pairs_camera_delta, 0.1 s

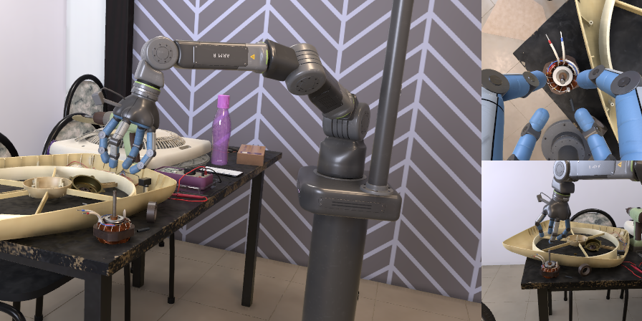R -263 4 1078, -34 94 2, 18 4 98, 50, tips 0 -33 146, 33 0 147, 0 33 147, -33 0 147. Camera 426, 8 -98 -21

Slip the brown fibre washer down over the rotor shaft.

position x=+8 y=-32 z=-3 rotation rx=-4.1 ry=-1.7 rz=+6.6 grip=+1 thumb thumb_x=+0 thumb_y=+0 thumb_z=+0 index index_x=+0 index_y=+0 index_z=+0 middle middle_x=+0 middle_y=+0 middle_z=+0 ring ring_x=+0 ring_y=+0 ring_z=+0
